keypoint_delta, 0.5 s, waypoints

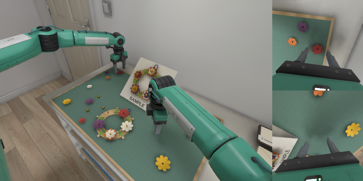R 88 507 367, -1 100 0, 6 0 -100, 64. L -109 525 843, -1 100 0, 70 1 71, 64. Base. Camera 574, 1 65 76, 100 -1 0

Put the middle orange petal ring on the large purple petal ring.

R647504481505501500501501500 L500500500 B500500500
